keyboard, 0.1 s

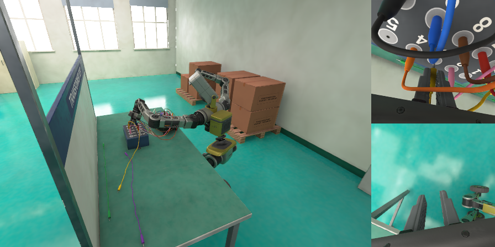R 152 596 1966, 9 98 18, 88 0 -47, 24. L -442 717 1336, -39 82 -42, 73 0 -68, 11. Base. Camera 858, 1 46 89, 100 -2 0

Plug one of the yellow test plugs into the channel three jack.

L> f2 x10
